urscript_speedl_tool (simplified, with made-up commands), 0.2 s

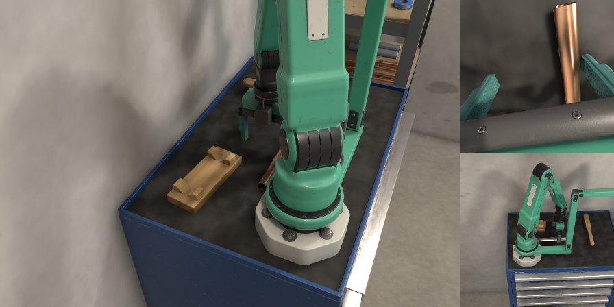R 68 649 770, 1 100 -4, 90 -3 -44, 110. Camera 667, -2 66 75, 100 3 0

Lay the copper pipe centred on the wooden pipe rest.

speedl(in_tool([-0.001, 0.001, -0.003, 0.00, 0.00, 0.00]), a=5)
rq_move(93)
